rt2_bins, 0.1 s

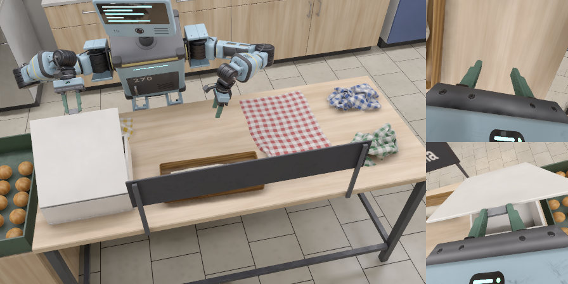R 493 -331 336, 71 0 -71, 0 -100 0, 40. L 427 268 154, 0 -26 -97, -100 0 0, 60. Base. Camera 1819 25 1386, -69 11 -71, 19 98 -3

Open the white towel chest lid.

0 135 128 136 128 123 128 176 128 128 128 128 128 128 116 128 128 128
